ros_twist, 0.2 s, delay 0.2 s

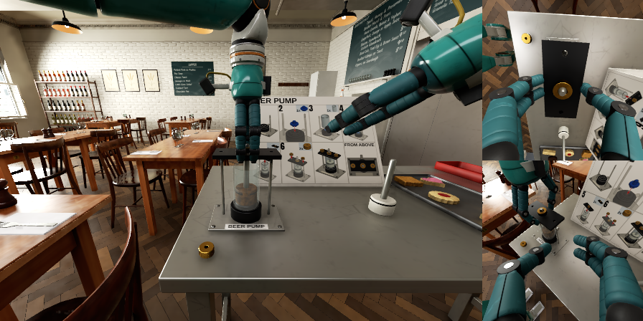R 470 -156 210, 59 54 -60, 68 -74 0, 34, tips 0 -26 146, 12 24 147, -12 25 147. L 541 -12 152, -1 0 -100, 100 0 -1, 53, tips 0 35 145, 12 -34 146, -12 -35 146. Base. Head 0 17. Camera 202 0 234, 96 0 -29, 0 -100 0

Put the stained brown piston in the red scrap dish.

right_twist: {linear: {x: 0.006, y: 0.142, z: -0.040}, angular: {x: 0.00, y: -0.01, z: -0.61}}
right_gripper: {position: 0.024}
right_thumb: {thumb_x: 0.000, thumb_y: 0.005, thumb_z: 0.002}
right_index: {index_x: 0.000, index_y: 0.000, index_z: 0.000}
right_middle: {middle_x: 0.000, middle_y: -0.006, middle_z: 0.000}
left_twist: {linear: {x: -0.059, y: 0.131, z: 0.098}, angular: {x: 0.00, y: 0.00, z: 0.00}}
left_gripper: {position: 0.038}
left_thumb: {thumb_x: 0.000, thumb_y: 0.000, thumb_z: 0.000}
left_index: {index_x: 0.000, index_y: 0.000, index_z: 0.000}
left_middle: {middle_x: 0.000, middle_y: 0.000, middle_z: 0.000}
cmd_vel: {linear: {x: 0.000, y: 0.000}, angular: {z: 0.00}}
head: {pan: 0.00, tilt: 0.00}
